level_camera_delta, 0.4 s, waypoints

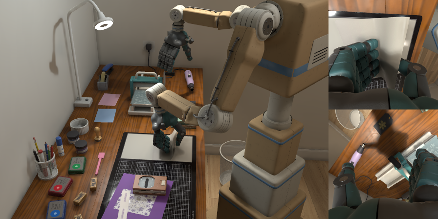R 73 786 1772, 0 100 0, -76 0 -64, 156, tips 0 -96 181, 43 93 184, 14 93 184, -14 93 184, -43 93 184. L 34 979 1289, 25 97 -1, 97 -25 -5, 24, tips 0 26 180, 43 -23 183, 14 -23 183, -14 -23 183, -43 -23 183. Camera 1017, 0 53 85, 100 0 0

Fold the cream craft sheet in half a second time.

R499500500500500500500 L496503500500499480499t500499500i500499501m500499501r500499501l500499501
